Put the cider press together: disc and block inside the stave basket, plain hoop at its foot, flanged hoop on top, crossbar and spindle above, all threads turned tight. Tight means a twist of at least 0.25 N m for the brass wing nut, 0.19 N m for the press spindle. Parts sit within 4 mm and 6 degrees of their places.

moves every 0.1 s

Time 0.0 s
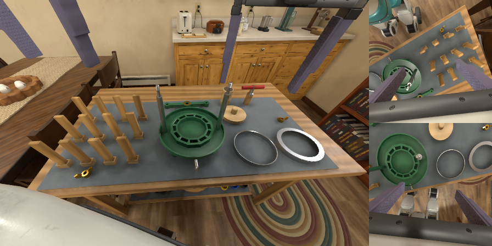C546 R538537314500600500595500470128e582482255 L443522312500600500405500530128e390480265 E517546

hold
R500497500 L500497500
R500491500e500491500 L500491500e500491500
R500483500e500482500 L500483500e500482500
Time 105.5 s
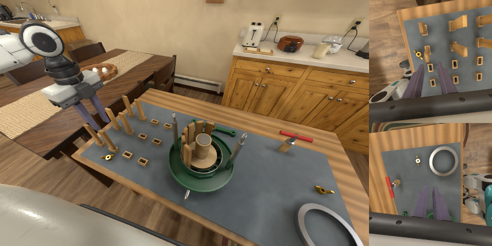C546 R600555280500600500438500421012e625504211 L422586331501600500540500592032e370532278 E517546

L487502498
hold
hold
hold
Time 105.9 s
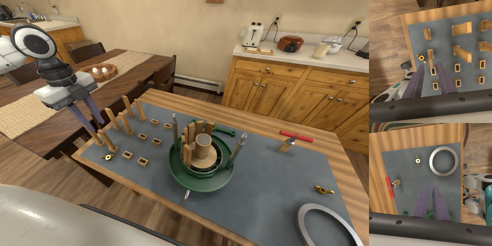C546 R600555280500600500438500421012e625504211 L418587331500600500540500592032e369534276 E517546

hold
L500510500
L500521501
L500526501
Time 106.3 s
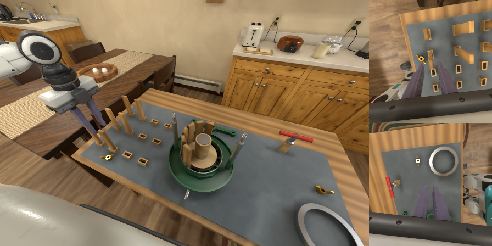C546 R600555280500600500438500421012e625504211 L418591331500600500540500592032e369534276 E517546

L500526500
L500521500
L500515500
L500508500
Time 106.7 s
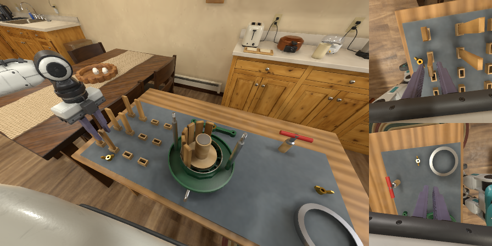C546 R600555280500600500438500421012e625504211 L418601331500600500540500592032e368535275 E517546

L500502500
hold
L500500499500500500468
L500500500
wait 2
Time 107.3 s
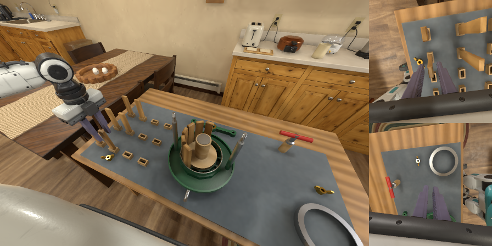C546 R600555280500600500438500421012e625504211 L418601331500600500540500592032e368536275 E517546

hold
hold
hold
hold
L500491500
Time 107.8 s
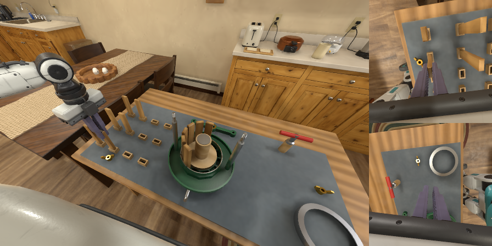C546 R600555280500600500438500421012e625504211 L418601331500600500540500592010e368536275 E517546

L500481500
L502472499
L504465498
L512461496
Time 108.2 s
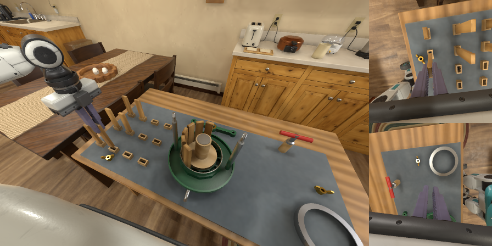C546 R600555280500600500438500421012e625504211 L419590331500600500540500592010e369534276 E517546

L522459493
L531462489e511481518
L537468486e514478520
L541474485e517478522
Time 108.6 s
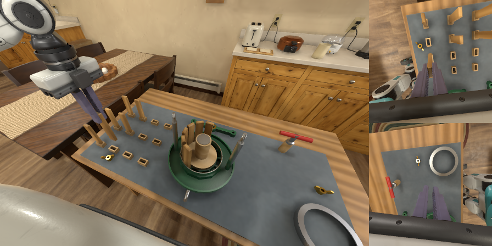C546 R600555280500600500438500421012e625504211 L432573326500600500540500592010e373527283 E517546

L544478484e520478523
L546481484e523476523
L546483484
L547484483
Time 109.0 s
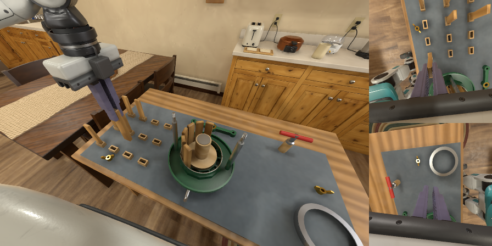C546 R600555280500600500438500421012e625504211 L452564319499600500540500592010e384516294 E517546

L547485483
L547485484e535474518
L547485484e537474515
L546484483e539476513
